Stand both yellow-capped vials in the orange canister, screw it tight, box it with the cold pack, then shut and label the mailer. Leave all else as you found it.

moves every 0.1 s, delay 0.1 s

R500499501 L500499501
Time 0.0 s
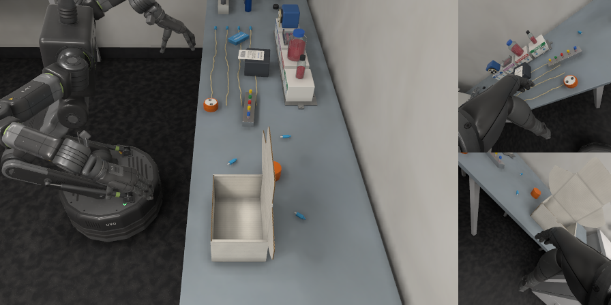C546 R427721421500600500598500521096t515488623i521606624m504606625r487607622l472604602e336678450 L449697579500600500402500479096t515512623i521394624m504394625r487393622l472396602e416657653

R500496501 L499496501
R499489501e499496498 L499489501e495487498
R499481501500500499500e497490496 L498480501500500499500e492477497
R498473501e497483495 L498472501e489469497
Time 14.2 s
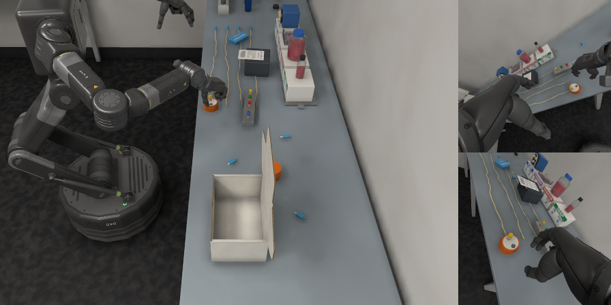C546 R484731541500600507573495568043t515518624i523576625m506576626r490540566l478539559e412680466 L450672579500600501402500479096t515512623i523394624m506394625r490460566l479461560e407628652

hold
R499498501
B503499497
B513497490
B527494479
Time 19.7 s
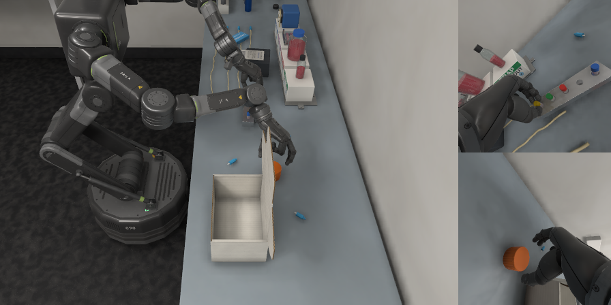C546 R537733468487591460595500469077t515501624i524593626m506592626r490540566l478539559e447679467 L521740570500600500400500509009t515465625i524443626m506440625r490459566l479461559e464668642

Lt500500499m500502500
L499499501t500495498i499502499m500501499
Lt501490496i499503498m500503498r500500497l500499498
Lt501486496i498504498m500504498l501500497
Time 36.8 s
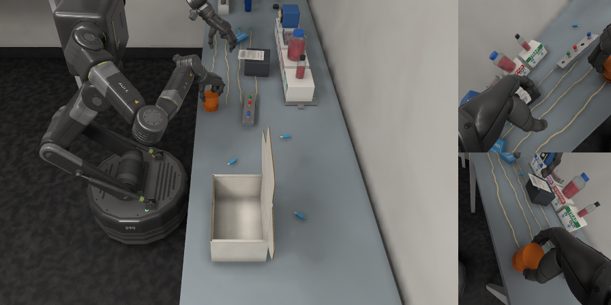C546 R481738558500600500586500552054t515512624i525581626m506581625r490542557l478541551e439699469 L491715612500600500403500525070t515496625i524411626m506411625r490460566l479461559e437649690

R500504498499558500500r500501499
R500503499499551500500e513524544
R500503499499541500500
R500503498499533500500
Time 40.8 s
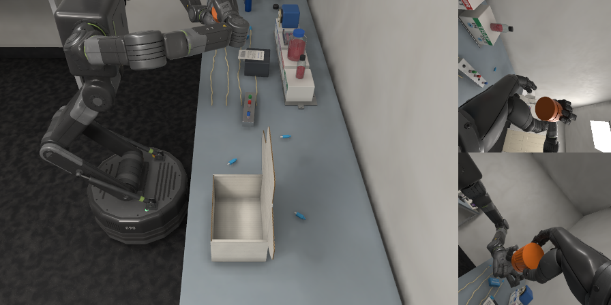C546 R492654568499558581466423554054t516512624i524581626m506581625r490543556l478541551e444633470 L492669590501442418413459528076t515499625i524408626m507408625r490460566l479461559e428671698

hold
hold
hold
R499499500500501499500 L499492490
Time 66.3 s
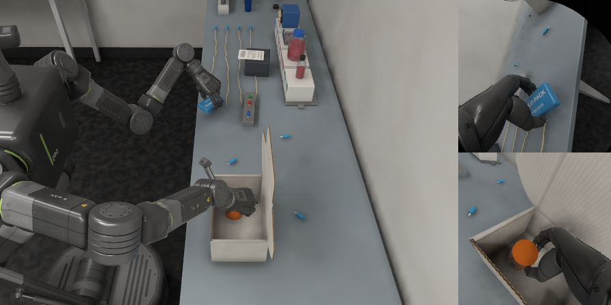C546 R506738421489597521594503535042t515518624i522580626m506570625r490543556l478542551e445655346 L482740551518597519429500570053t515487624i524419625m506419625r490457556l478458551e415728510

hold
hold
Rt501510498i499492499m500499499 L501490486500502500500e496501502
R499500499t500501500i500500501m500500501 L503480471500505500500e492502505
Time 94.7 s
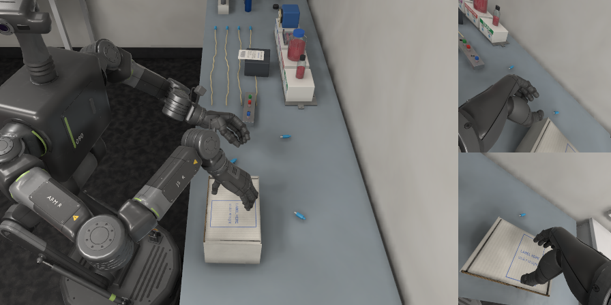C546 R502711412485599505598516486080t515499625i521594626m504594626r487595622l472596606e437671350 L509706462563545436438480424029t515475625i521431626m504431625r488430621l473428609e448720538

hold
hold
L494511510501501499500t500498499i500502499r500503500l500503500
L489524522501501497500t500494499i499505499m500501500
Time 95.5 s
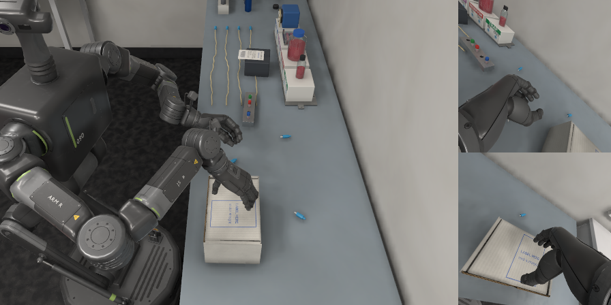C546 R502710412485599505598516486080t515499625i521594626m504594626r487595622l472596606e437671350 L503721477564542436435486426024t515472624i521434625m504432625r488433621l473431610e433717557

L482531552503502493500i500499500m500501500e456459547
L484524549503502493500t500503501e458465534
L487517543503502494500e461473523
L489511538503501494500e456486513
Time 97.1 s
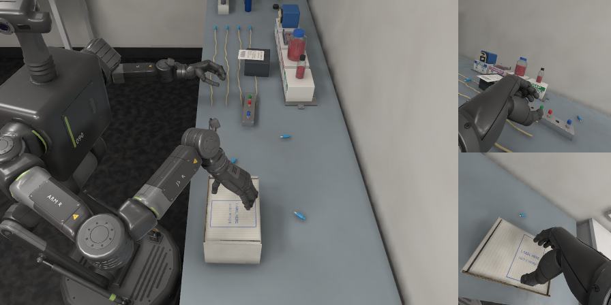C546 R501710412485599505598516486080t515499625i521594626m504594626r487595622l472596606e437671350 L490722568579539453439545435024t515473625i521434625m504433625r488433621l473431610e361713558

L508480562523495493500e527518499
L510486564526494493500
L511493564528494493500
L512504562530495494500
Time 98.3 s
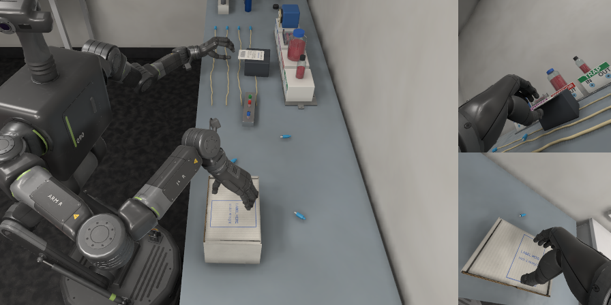C546 R502710412485599505598516486080t515499625i521594626m504594626r487595622l472596606e437671350 L500733629591542507458591497024t515473625i521433625m504433625r488433621l473431610e409721562

L499498499500500500500
L500499499
hold
hold
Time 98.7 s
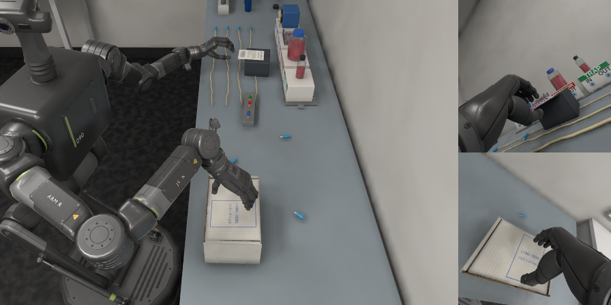C546 R502710412485599505598516486080t515499625i521594626m504594626r487595622l472596606e437671350 L500733629591542507458591497024t515473625i521433625m504433625r488433621l473431610e409720562

hold
hold
L499498498
hold
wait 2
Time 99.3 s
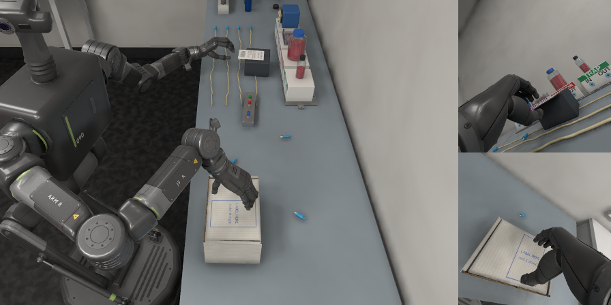C546 R502710412485599505598516486080t515499625i521594626m504594626r487595622l472596606e437671350 L500733628590542507458591497024t515473625i521433625m504433625r488433621l473431610e409721562

L512500501
L522502502
L526501502
L521501501t500497500i500502500m500502500r500502501l500503500
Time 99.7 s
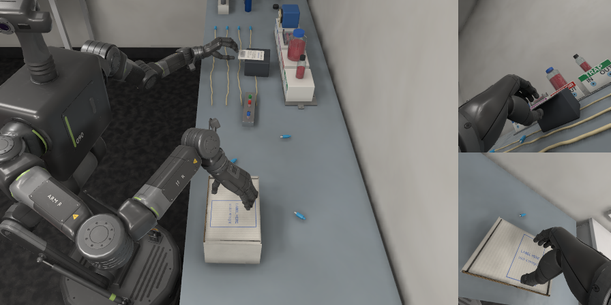C546 R502710412485599505598516486080t515499625i521594626m504594626r487595622l472596606e437671350 L507734629591542507458591497024t515473625i521433625m504433625r488433621l473431610e416717564

L515499500t500494500i500504500m500504500r500504501l500505500
L509499499i500505500m500504500r500504500l500506500
L504499499t500495500i500505500m500504500r500506500l500506500
Lt500495500i500505500m500504500r500506500l500506500
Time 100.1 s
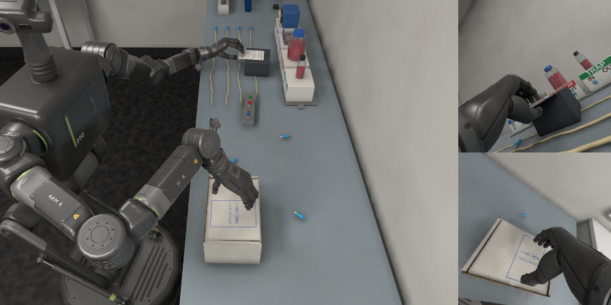C546 R502710412485599505598516486080t515499625i521594626m504594626r487595622l472596606e437671350 L512734630591542507458591497014t515467625i521439625m504438625r488438622l472437610e422714566

Lt500495500i500505500m500504500r500505500l500506500
Lt500495500i500505500m500504500r500506500l500506500
Lt500495500i500505500m500504500r500506500l500506500
Lt500495500i500505500m500504500r500506500
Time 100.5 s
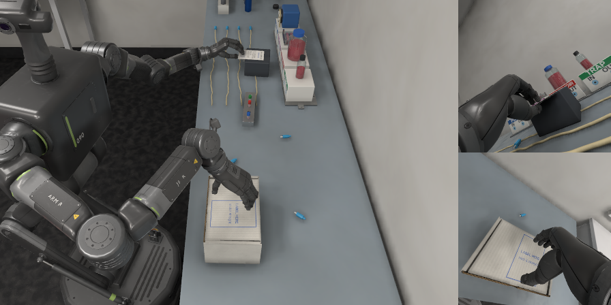C546 R502711412485599505598516486080t515499625i521594626m504594626r487595622l472596606e437671350 L512734630591542507458591497003t515461625i521444626m504442625r488444622l472444610e422714566

Lt500497500i500501500m500505501
R498495494 L500497499t500499499m500505500r500501499
R496486484 L500493499t500495498i499504498m500500499r500502499l500503500
R493475472 L499488499t501488496i499507498m501501498r500502499
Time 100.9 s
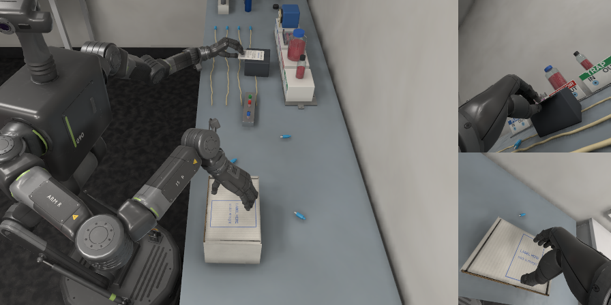C546 R501709410485599505598516486080t515499625i521594626m504594626r487595622l472596606e436670348 L512733630591542507458591497000t515461625i521446625m504446626r488448622l472448610e421714566

R490465463 L499484499t501482494i499510497m501502498
R488464461 L499480498t502481493m500504498r500503499
R489468465 L499476498t502483493i499510496m500505498e493503499
R493479477 L499472499t501485494i499511496e493502500
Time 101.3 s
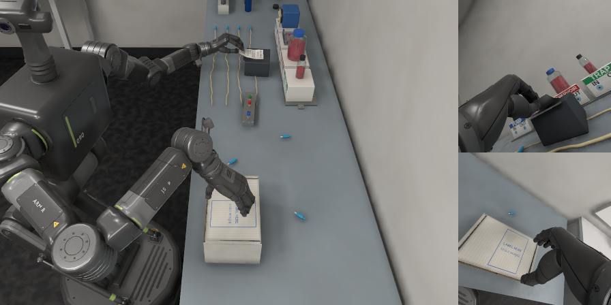C546 R498697397485599505598515486080t515499625i521594626m504594626r487595622l472596606e430666341 L512728630590542507458591497000t515457624i521446626m504445625r488450621l472450610e418715565

R497489488 L499467500r500501499e492500503
L500465500i500511495e489499505
L500462499e489496507
L506464493503506503500e495486513
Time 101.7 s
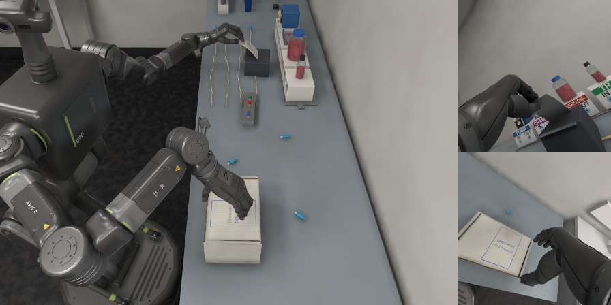C546 R497693393485599505598516486080t515499625i521594626m504594626r487595622l472596606e427663338 L512713630590542507458591497000t515457624i521447625m504445625r488451620l472450610e413715567

L517468483509516509500
L527473471515524515500
L531474458518529519500
L528477447519531520500
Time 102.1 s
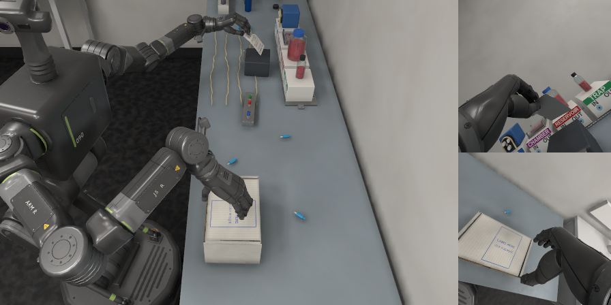C546 R496693393485599505598516486080t515499625i521594626m504594626r487595622l472596606e427663338 L519704622583555493447583520000t515457624i521447625m504445625r488451620l472450610e416705574

L524478439518531520500
L518482434517529518500
L512485432516526517500e520468503
L506489429515525516500
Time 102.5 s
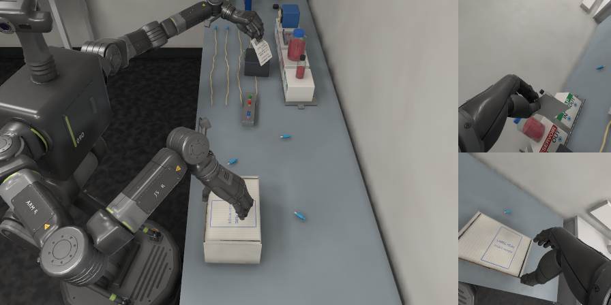C546 R497693393485599505598516486080t515499625i521594626m504594626r487595622l472596606e427663338 L528697594556580480446554564000t515457624i521447625m504445625r488451620l472450610e427682580

L502491428513524514500
L498494427512522513500
L495495426511520512500
L492496426511519512500
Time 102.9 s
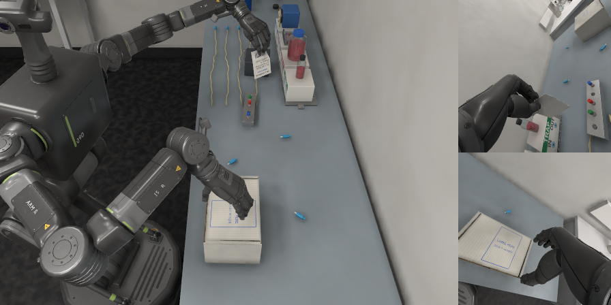C546 R497693393485599505598516486080t515499625i521594626m504594626r487595622l472596606e427663338 L528695566533593482460531587000t515457624i521447625m504445625r488451620l472450610e433676579

L489498426510519511500
L487499428509517510500e526512483
L484501429508516510500t502486495m500506497
L481502429508515510500
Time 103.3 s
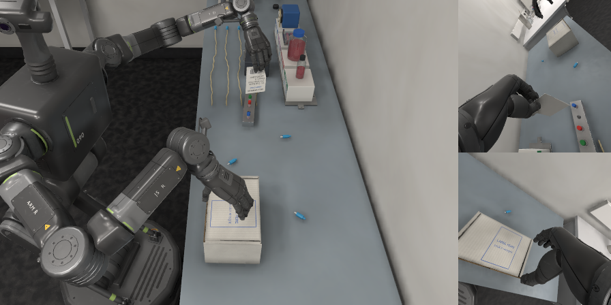C546 R497693393485599505598516486080t515499625i521594626m504594626r487595622l472596606e427664338 L522696537514598490479513597000t515457624i521447625m504446625r488451620l472450610e443680573

L479501431508515509500
L479502436507513508500
L482502447506511506500
L487501465504507504500
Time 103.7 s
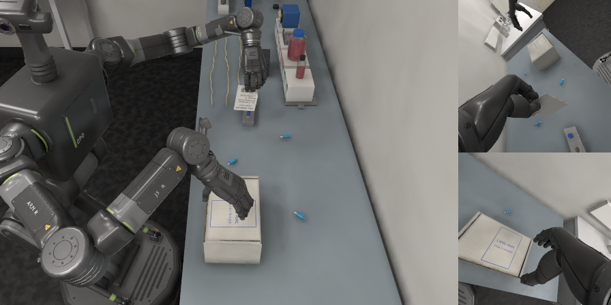C546 R497693393485599505598516486080t515499625i521594626m504594626r487595622l472596606e427663338 L515697515503600498495502600000t515457624i521447625m504446625r488451620l472450610e451682566

L493500484
L497499496
hold
hold
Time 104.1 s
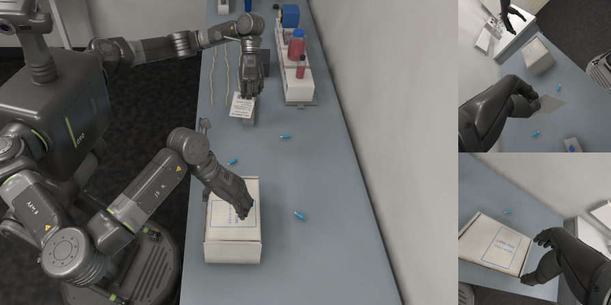C546 R497693393485599505598516486080t515499625i521594626m504594626r487595622l472596606e427663338 L513698508500600500499500600000t515457624i521447625m504446625r488451620l472450610e455684563

hold
hold
hold
R499499498
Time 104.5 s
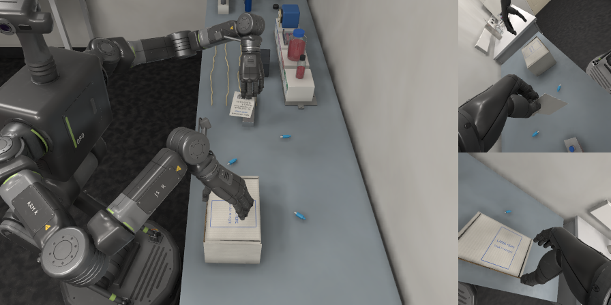C546 R497693393485599505598516486080t515499625i521594626m504594626r487595622l472596606e427663338 L513698508500600500499500600000t515457624i521447625m504446625r488451620l472450610e455684563

hold
hold
hold
B499496503
B497486512
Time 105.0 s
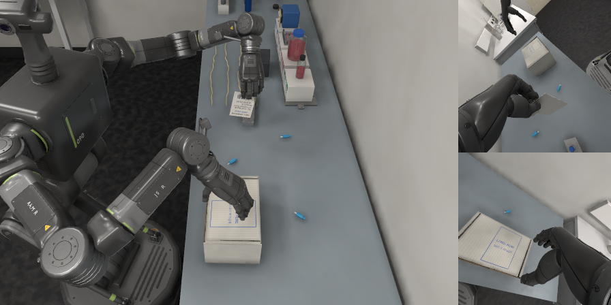C546 R497693392485599505598516486080t515499625i521594626m504594626r487595622l472596606e427663338 L513698509500600500499500600000t515457624i521447625m504446625r488451620l472450610e455684562

B494471525
B491457538
R496499495 B489446547
B488440552
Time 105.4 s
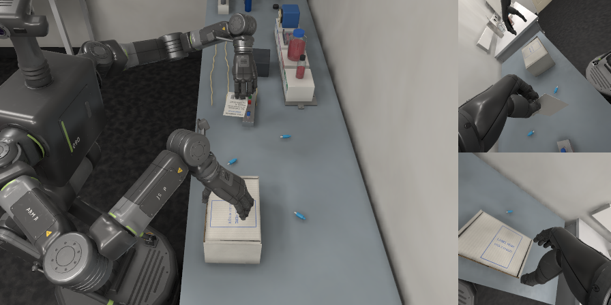C546 R496693392484599504598516492080t515499625i521594626m504594626r487595622l472596606e429664331 L505698508500600500493500600000t515457624i521447625m504446625r488451620l472450610e444684558

B488440552
B489444549
B491454541
B493467530
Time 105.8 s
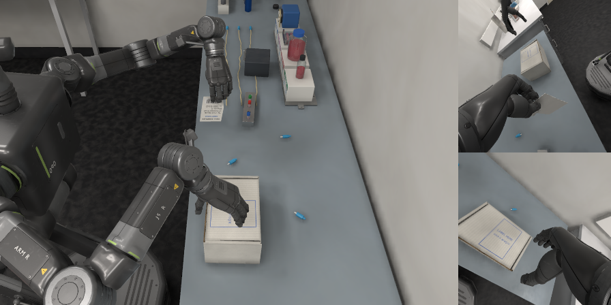C546 R493693384484599502598516508080t515499625i521594626m504594626r487595622l472596606e438663316 L483697501501600500478500597000t515457624i521447625m504446625r488451620l472450610e413684541

B496482516
hold
hold
hold
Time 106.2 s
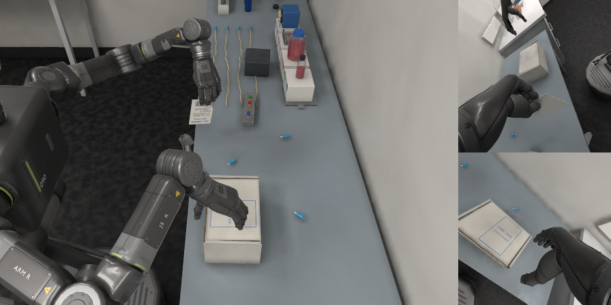C546 R493693383484599501598516512080t515499625i521594626m504594626r487595622l472596606e440663313 L478697499501600501473500596000t515457624i521447625m504446625r488451620l472450610e408684537

hold
hold
hold
hold
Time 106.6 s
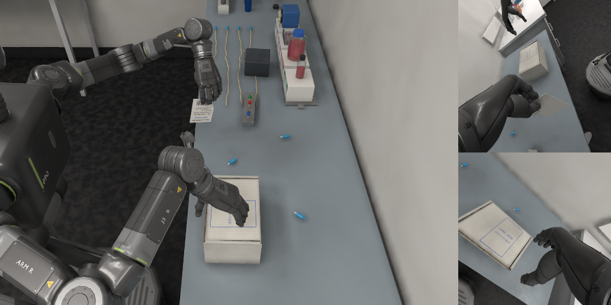C546 R493693384484599501598516512080t515499625i521594626m504594626r487595622l472596606e440663313 L479698501500600500473500596000t515457624i521447625m504446625r488451620l472450610e409684538

hold
R500500500500499500500i500501500l500497501 L500499497
R504503498501491499500t500505500i500495500m500495500r500495500l500487503 L502495484498499501500
R508507496502483498500t500511500i500489500m500489500r500489500l500482502 L505491467496499501500
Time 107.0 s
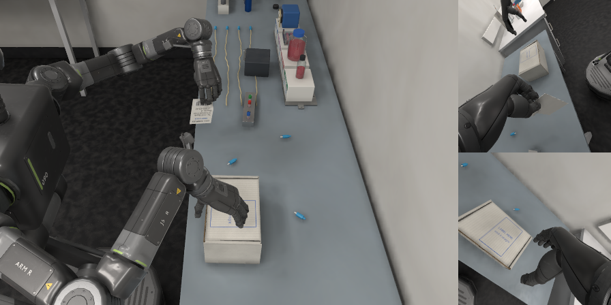C546 R493693384484599501598516513080t515499625i521595626m504594626r487595622l472594607e440664313 L479698499500600500473500596000t515457624i521447625m504446625r488451620l472450610e409684537

R512510495502474497500t500511500m500489500r500489500l500484501 L506488450494498502500t502487495i499512496m501506497
R515513495502469496500t500510500i500490500m500488500r500489500l500495500 L507486438493497503500
R516513495502468496500t500510500i500489500m500488500r500488500l500497500 L504485434492496504500
R515513496503469497500t500510500i500489500m500494500r500494500 L501485434491496503500
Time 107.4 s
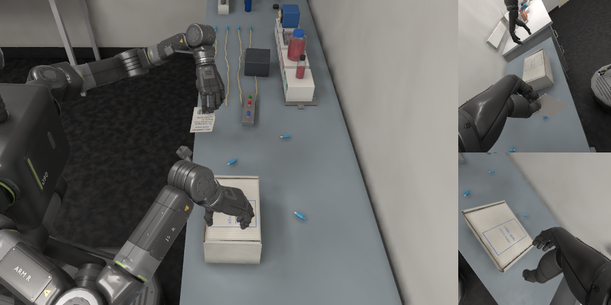C546 R498697383488599498589512543056t515511625i521583626m504582626r488583622l472577609e438668311 L481694482497600493471506595000t516458624i522448626m504446625r488451620l472450610e416686532

R514512497503470496500t500503500i500495500m500495500r500494500 L496486434491495503500
R514512497502470496500t500503500i500497500 L493487435491494504500
R514512496502470496500t500502499i500497499m500497499 L489488441492494504500e516510478
R514511496502471497500t500507499i500495499m500497499 L489490451493494503500
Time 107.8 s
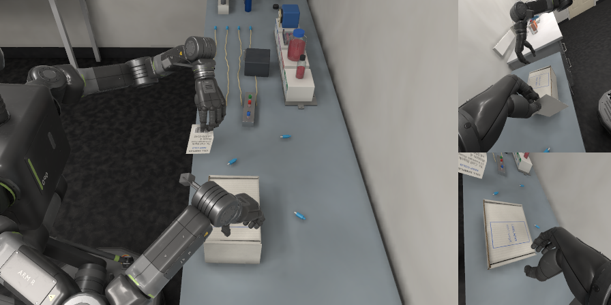C546 R505703381493600498560506580039t515519625i521573626m504573626r488573622l472575609e439674314 L480688452492598479463516591000t516458625i522448626m504446625r488451620l472450610e427689521

R514512496502471497500t500501500i500499500m500500499 L490493465494495502500e507503491
R513511497502472496500t500500501i500502500m500501500 L491495476e500479511
R510508498502478497500t500499500 L493496485498498500500e493451528
R507505499501483497500 L494496489498498500500e490439530
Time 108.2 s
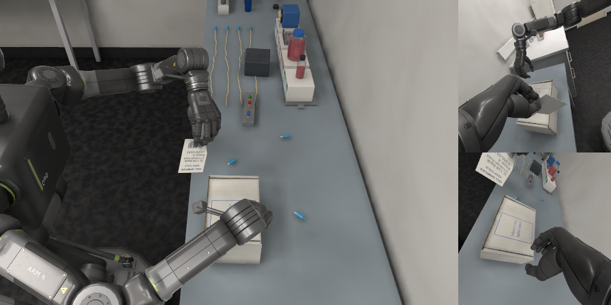C546 R511708380497600499530502595035t515522624i521571625m504572625r488573622l472575609e442676319 L477686439491596473457521588000t516458625i522448626m504446625r488451620l472450610e428687520

R504504499501488498500 L494498491498497501500e490444522
R502502499500493499500 L493497488497497501500e491445514
R501500499 L493496485497497501500e492443508
Re501499503 L492497484498497501500e493443502
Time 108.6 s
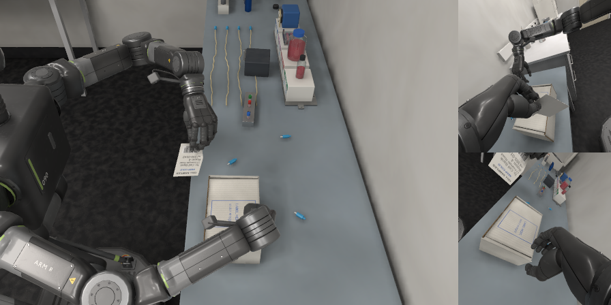C546 R513710380500600500511500599035t515522624i521572625m504572625r488573622l472575609e445676325 L475685434491595471455522586000t516458625i522448626m504446625r488451620l472450610e425664529

L490498483498496501500e494441494
L487498481498495501500e492439490
L487497480498494500500e492440484
L483498477498492500500e490434474
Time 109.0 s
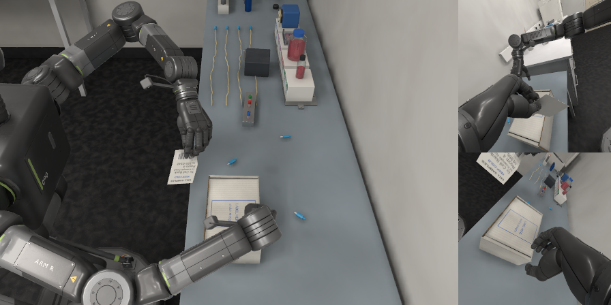C546 R514710380500600500511500599035t515522624i521572625m504572625r488573622l472575609e445675325 L471684426491594467450525583000t516458625i522448626m504446625r488451620l472450610e422640528

L479497473497490499500e487427462
L476498471497487499500
L475499471498485497500i498511495
L474502472500481495500
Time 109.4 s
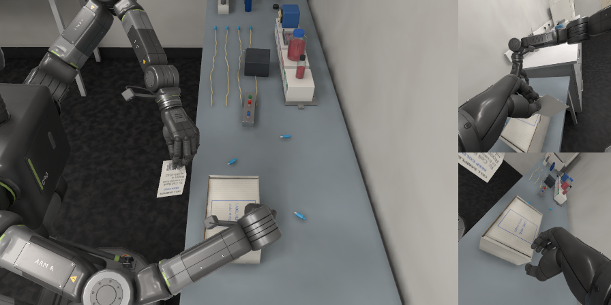C546 R514710380500600500511500599035t515522624i521572625m504572625r488573622l472575609e445675325 L464683416496593462440528575000t516458625i522448626m504446625r488451620l472450610e417613514

L477505476501477492500e472444411
L483508480502473489500e474460407
L494511486504472485500e484480411
L506513492505472483500e497497419
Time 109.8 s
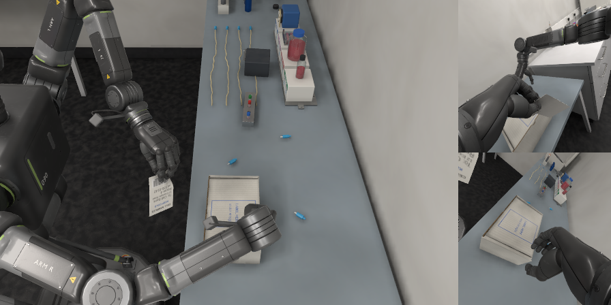C546 R513710379500600500511500599035t515522624i521572625m504572625r488573622l472575609e445675325 L456686405521592466421536550000t516458625i522448625m504446625r488451620l472450610e405588471

L519515497505473482500e514513433
L529515499504475482500e531526449
L541516501504476481500e547539464
L551516502504476481500e558551477
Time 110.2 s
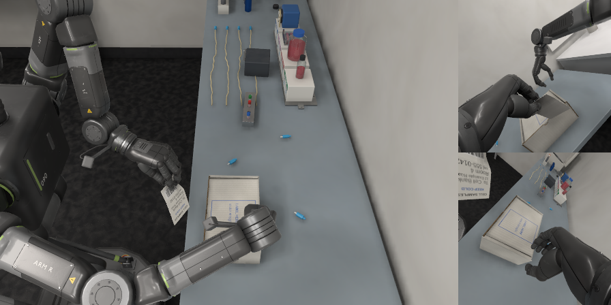C546 R513710379500600500511500599035t515522624i521572625m504572625r488573622l472575609e445675326 L464691404548586483418551527000t516458625i522448625m504446625r488451620l472450610e411593453

L559517503504478481500e561560490
L561515503504481482500e555564499
L554513504503485485500e543558505
L542509504502489489500e530546507
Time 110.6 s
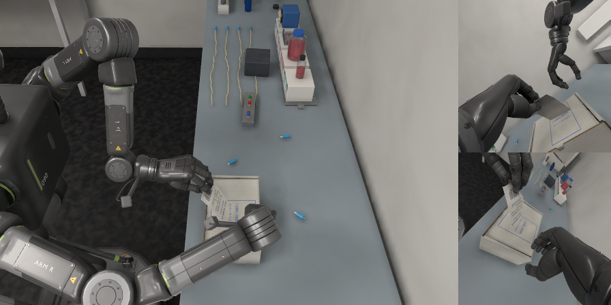C546 R514710379500600500511500599035t515522624i521572625m504572625r488573622l472575609e445675325 L487697405570571507428569508000t516458625i522448625m504446625r488451620l472450610e434615447

L525503503500494493500e517528505
hold
hold
hold
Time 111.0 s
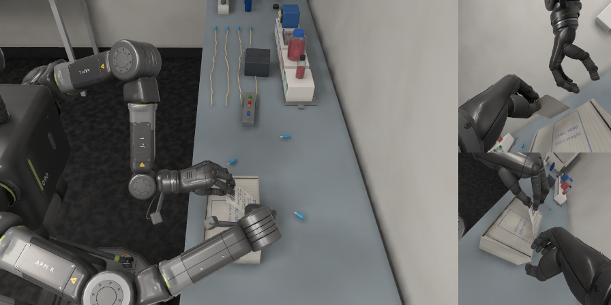C546 R514710379500600500511500599035t515522624i521572625m504572625r488573622l472575609e445675325 L499700407576564516435576501000t516458625i522448625m504446625r488451620l472450610e442627449

hold
L500500501500500500500
hold
R499498503 L499499501t502486495i498512495
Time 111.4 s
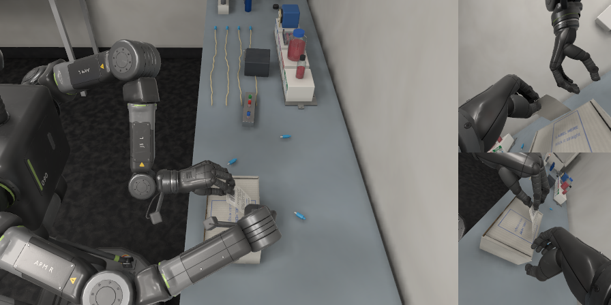C546 R514710379500600500511500599035t515522624i521572625m504572625r488573622l472575609e445675325 L499700407576564515436576502000t516458625i522448625m504446625r488451620l472450610e442628449

hold
hold
hold
L496510503499502493500e508519499
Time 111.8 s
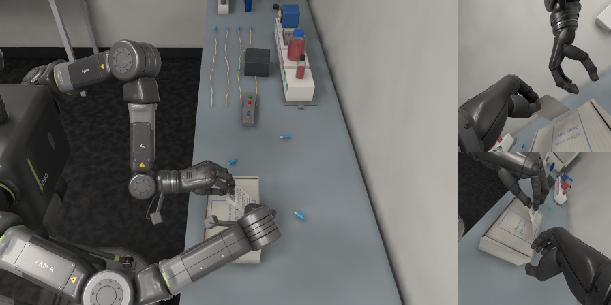C546 R514710380500600500511500599035t515522624i521572625m504572625r488573622l472575609e445675326 L499700407576564515436576502000t515458625i521448626m504447625r488451620l472450610e442628449

L492519504497503488500e514535499
L492522503497503491500e513535500
R499499504 L495516502t502489496i499509496m500504498e509525503
R498502515 L492517502t501496499i500503499m500501499e509526507
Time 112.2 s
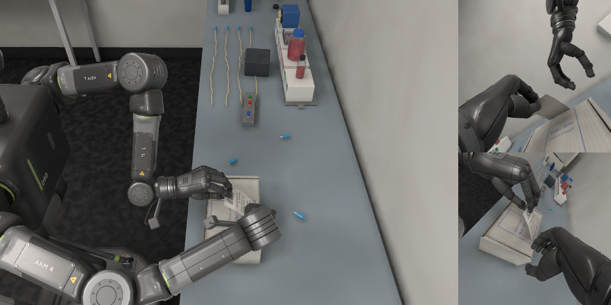C546 R514710380500600500511500599035t515522624i521572625m504572625r488573622l472575609e445676326 L498706407583555511444583501000t515458625i521448626m504447625r488451620l472450610e446639450

R497505528 L486521502500500499500t500501500i500499500m500499500l500499500e511534512
R497509537e506503517 L486524502t500501500i500499500m500499500r500498500l500498500e510538511
R497509538e506502518 L490522502t500502500i500498500m500498500r500497500l500497500e507534509
R497509536e505503519 L494518501t500503500i500498500m500497500r500496500l500497500e504526505
